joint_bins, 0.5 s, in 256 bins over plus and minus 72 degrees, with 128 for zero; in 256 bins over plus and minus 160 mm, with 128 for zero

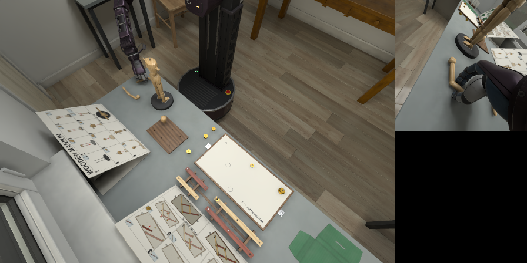R joints 74 36 -106 86 94 -29 -24, 507 -54 734, 0 0 -100, 38 92 0, 24, tips 13 21 104, 20 58 106, 5 58 105, -8 34 56, -18 33 50. Torso joints 598. Base. Camera 888 729 1606, -33 -32 -89, -67 74 -2

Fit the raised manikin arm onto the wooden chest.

128 128 128 128 128 128 128 42 128 132 128 128 124 128 128 124 128 128 128 128 128 128 128 128 128 128 128
